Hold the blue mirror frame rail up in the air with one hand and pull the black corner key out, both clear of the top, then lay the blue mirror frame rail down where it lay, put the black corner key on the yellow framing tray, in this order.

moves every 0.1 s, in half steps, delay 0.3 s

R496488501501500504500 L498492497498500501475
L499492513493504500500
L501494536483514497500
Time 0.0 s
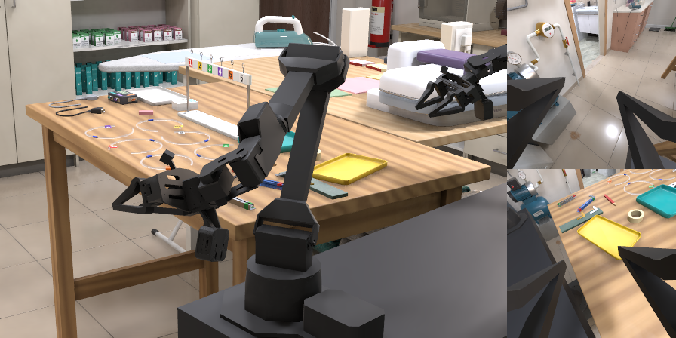C517 R601607711419556481472492596066 L452602538412537531542527586066

L504498573465528495500
L511502610448542492500
L520508634439554496500
L526510645437564500500
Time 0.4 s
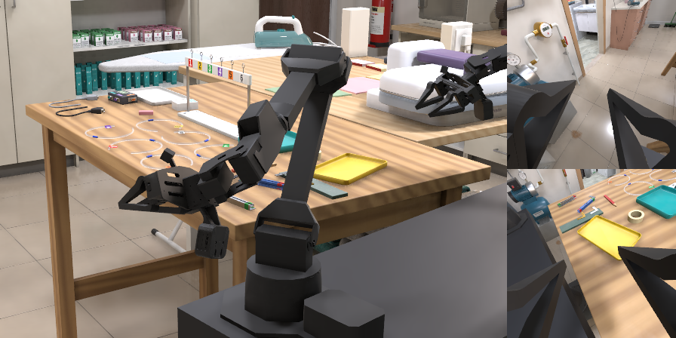C517 R601606711419556481472492596066 L452602541414539533545530584041

L531512646440570505500
L534512647445576509500
L538512646451580514500
L543514643455582516500
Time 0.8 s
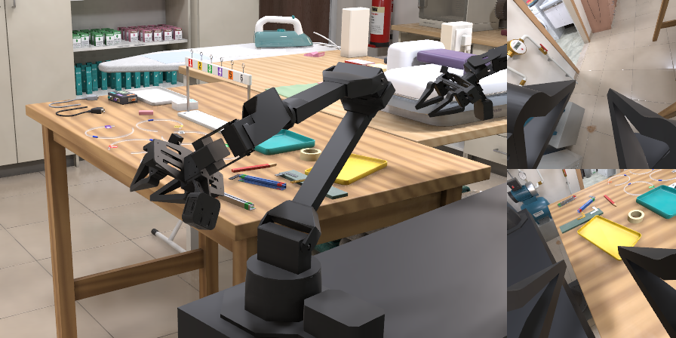C517 R601606711419556481472492596066 L455604561426553541567551554041

L547514641461584517500
L550512638464586518500
L550510638466584521500
L547506641468584525500
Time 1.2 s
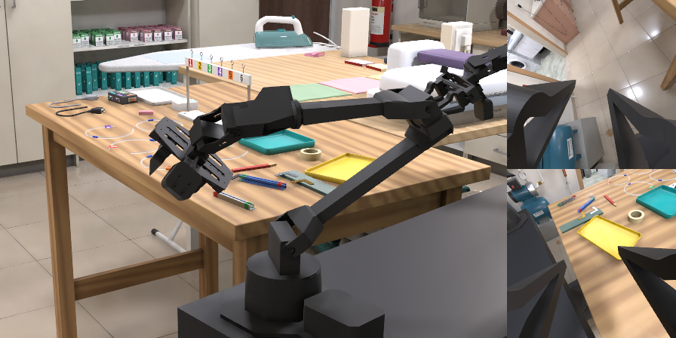C517 R601606711419556481472492596066 L463607586447563556577564500041

L549506644469582526500
L550508645473578528500
L554506648475574530500
L554506650477572533500
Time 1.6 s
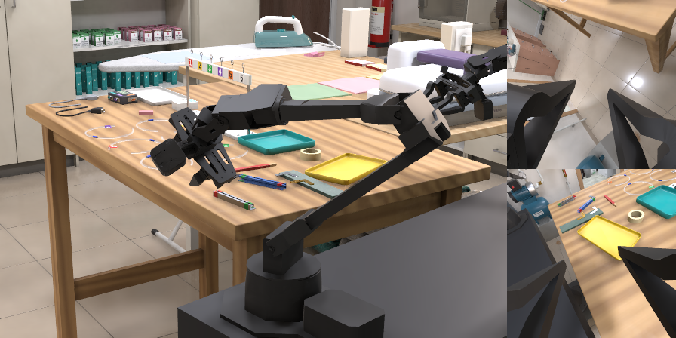C517 R601606711419556481472492596066 L472611608469571563560566455041

L557506655478570535500
L562508659481566535500
L566508661482562537500
L568510660482560537500
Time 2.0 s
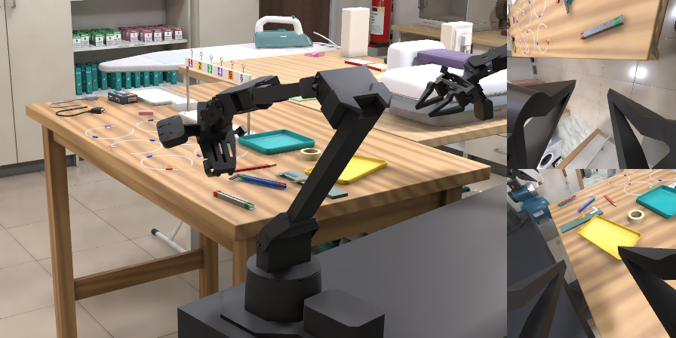C517 R601606711419556481472492596066 L481615629484577561526563427041

L566514658479558539500
L565516657477554540500
L564520655472550547500
L565524652468546552500
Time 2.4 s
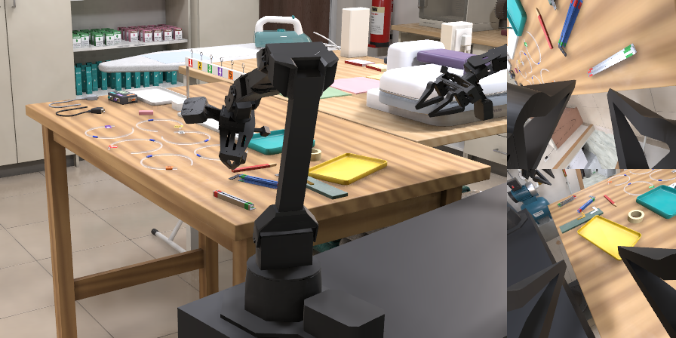C517 R601606711419556481472492596066 L491619650489582556493556417041

L557526638461538559500
L546526622457528564500
L530524596463516560500
L516522572475508544500
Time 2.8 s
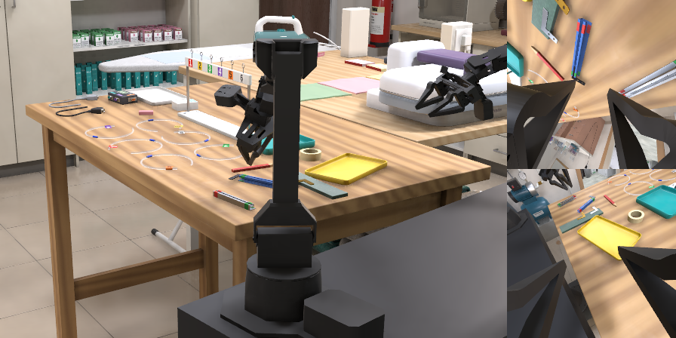C517 R601606711419556481472492596066 L502626675480588542456530416041

L506514547488504528500
hold
L497488519
hold
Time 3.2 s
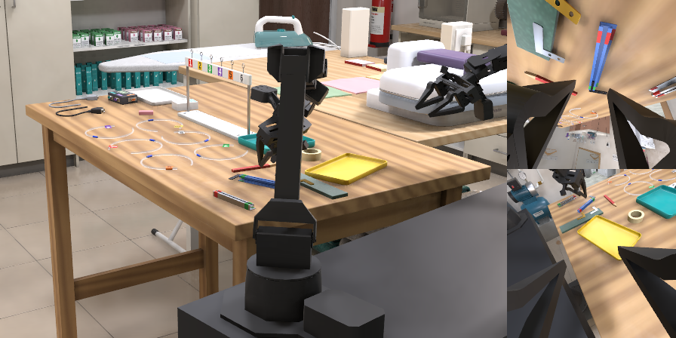C517 R601606711419556481472492596066 L506633685460587528445501417041

hold
hold
L491496504506494501492
L477514499506490498500
L467534494508486497500
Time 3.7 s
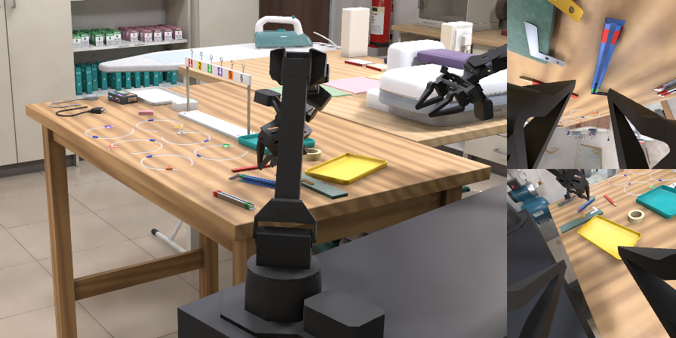C517 R601606711419556481472492596066 L506634687457586526445497417041

L458550488508484497500
L459548490506486498500
L469536495
L483518500
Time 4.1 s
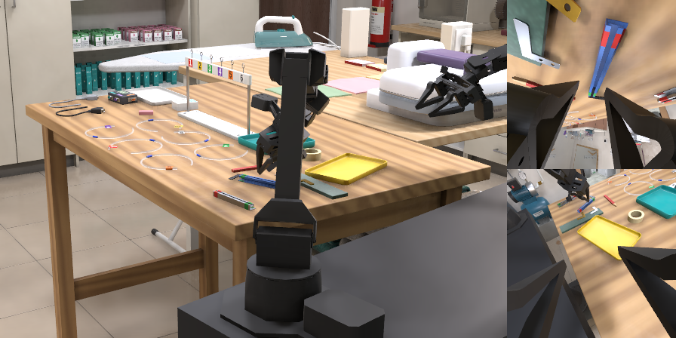C517 R601606711419556481472492596066 L503640686456586525450500413033

L487510499
hold
hold
L489512505500498503500
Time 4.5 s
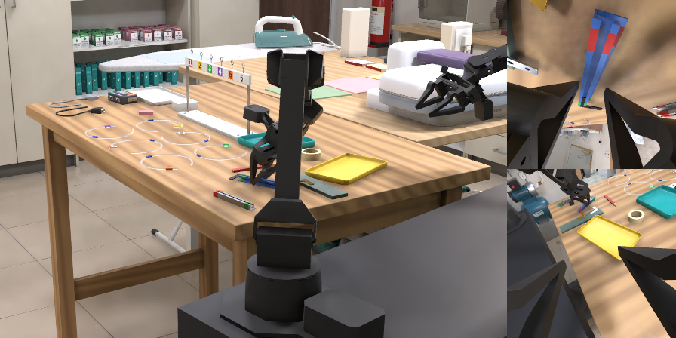C517 R601606711419556481472492596066 L501643685456586526452502412032

L490512510501500504500
L488512511
hold
hold
L488514511500498500469
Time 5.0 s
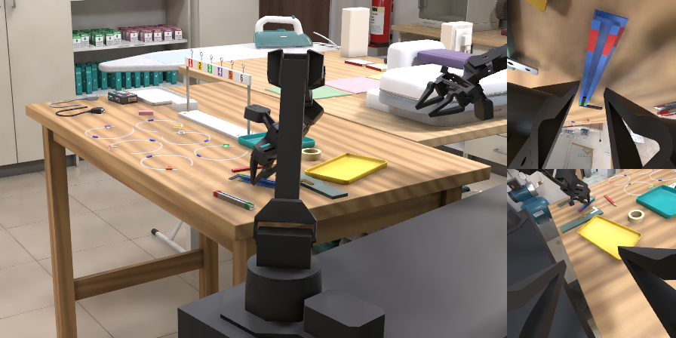C517 R601606711419556481472492596066 L501643686454585526452501412031

hold
hold
hold
R485484503503496505467 L483500500
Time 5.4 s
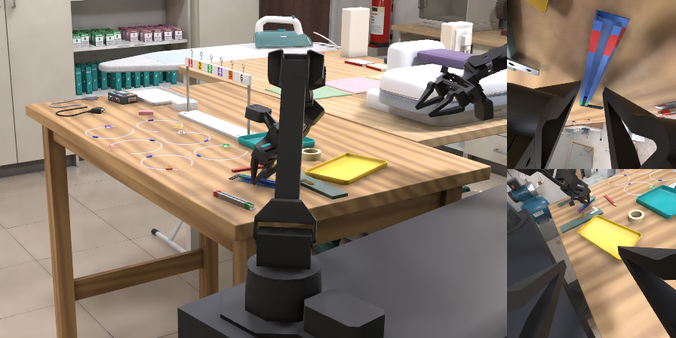C517 R601606711419556481472492596066 L501643687454585527451501413017

R466480504512486506500 L484480499
R434472507522472511500 L490452500500508497500
R400462514533458519500 L497424502505530489500
R377458515540446523500 L509398506513550484500
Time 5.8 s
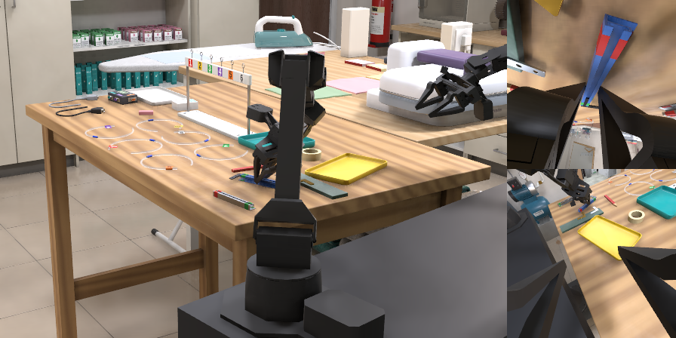C517 R600607711420556480470491595051 L501643687454585527451501413017

R365454516544440528500 L523382508521564481500
R361454514547436533500 L536384509525570480500
R362454511548434537500 L547390508529572482500
R366458508550432543500 L555396508533572484500
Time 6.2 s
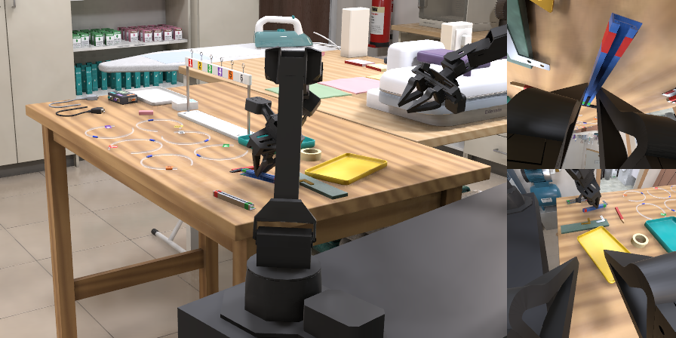C517 R586604712422555471449470581033 L502637686464588532436502423012

R371460504550430548500 L561400507537572486500
R381462500549428553500 L568406506540570487500
R390464496549428556500 L576410503542566487500
R401468491548430562500 L582414502546564490500
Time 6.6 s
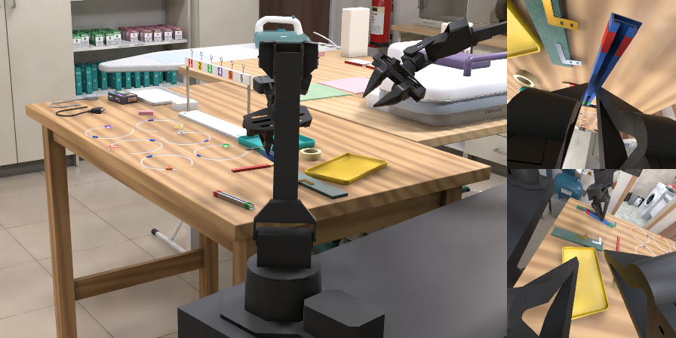C517 R566600713426551457433441545033 L510625687490586551411514457012

R412474486546432566500 L587418503548560491500
R422480479538442559500 L582424502546552492500
R430484473524462542500 L569436501540540491500
R446484472 L552446501531526493500
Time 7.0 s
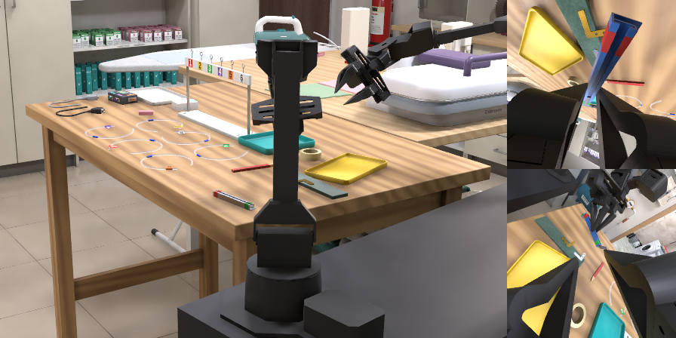C517 R548599711434545440449414493033 L524615687520573565403522505012

R466480472
L517462500
hold
hold
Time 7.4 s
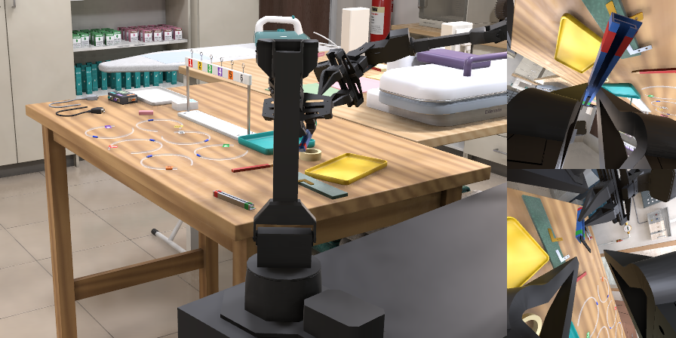C517 R539600709438542434464410477033 L532611688535562570406523527012

hold
R485488486500500517500
R473504475501502526500
R464522459501504533500
R459532445500506532500
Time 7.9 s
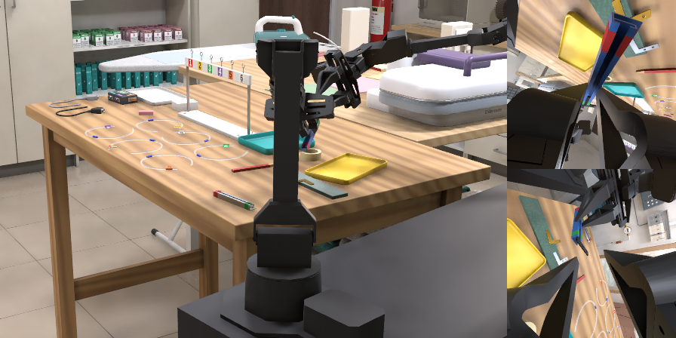C517 R539600708438542433465409476033 L533611688536561570407524527012

R463522447497506524500
R469508458496504515500
R480494475
hold
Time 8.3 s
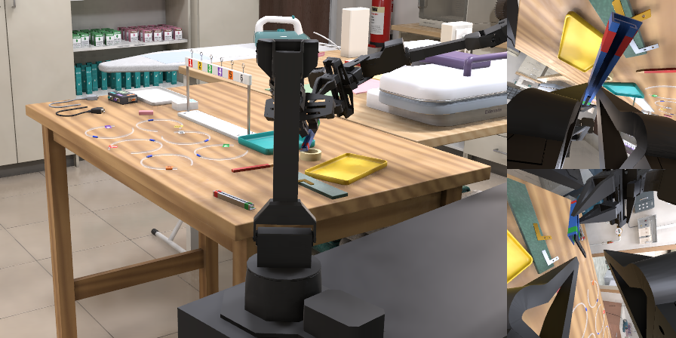C517 R534604704432533435478406475033 L533611688536561570407524527012

hold
hold
R498484504499500506484
R500494510497502502467
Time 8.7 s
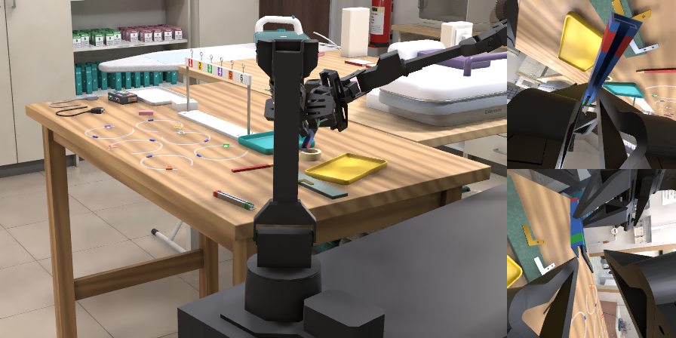C517 R531609699429530436481405477033 L533611688536561570407524527012

R501498512
hold
hold
hold
